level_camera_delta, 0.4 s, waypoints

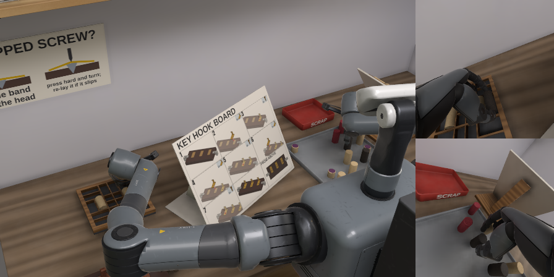R 507 977 1329, 0 100 -1, 59 0 81, 18, tips 17 23 124, 26 71 124, 6 44 75, -13 40 67. L -216 988 1082, 24 96 12, 59 -5 -81, 29, tips 17 -15 124, 26 -74 125, 6 -45 64, -14 -43 56. Base. Camera 1793, 1 60 80, 100 -1 0

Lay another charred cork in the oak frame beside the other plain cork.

R501503500500500500491t500507500i500495500m500500500r500500499 L499506500500500500501t500501500i500499500m500500500r500500500 B500500500
